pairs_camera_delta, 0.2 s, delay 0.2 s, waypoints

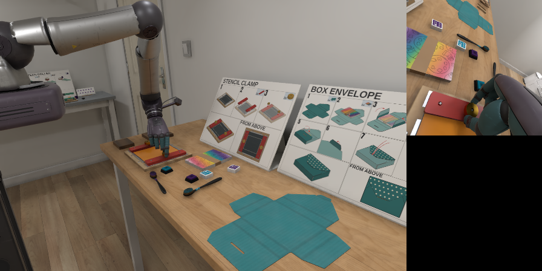R -142 64 1041, 8 95 31, 30 28 -91, 11, tips 15 29 124, 15 64 125, 7 45 63, -10 43 56, -22 42 51. Base. Camera 419, -8 -94 -32

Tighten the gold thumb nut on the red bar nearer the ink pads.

position x=+2 y=-2 z=+0 rotation rx=+0.4 ry=+5.6 rz=+1.5 grip=-11 thumb thumb_x=+9 thumb_y=+40 thumb_z=-20 index index_x=+8 index_y=-37 index_z=-20 middle middle_x=+0 middle_y=+0 middle_z=+0 ring ring_x=+0 ring_y=-1 ring_z=+1 little little_x=+1 little_y=-1 little_z=+1 | base forward=+0 left=+0 turn_left=+0.0
